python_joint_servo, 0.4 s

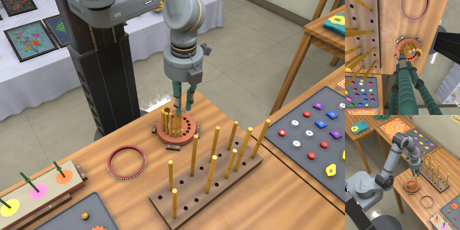R joints 37 -45 38 122 -6 23 48, 502 -53 184, 1 0 -100, -71 -70 0, 24. Torso joints 863. Base. Camera 879 -428 752, -49 44 -75, 67 74 -1
arm.servo_j([0.646, -0.780, 0.660, 2.131, -0.110, 0.396, 0.833])
arm.gripper.move(0.024)
torso.move(0.863)
base.move(0.000, 0.000, 0.000)

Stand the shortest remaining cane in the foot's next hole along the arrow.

arm.servo_j([0.502, -0.665, 0.734, 1.833, -0.176, 0.659, 0.789])
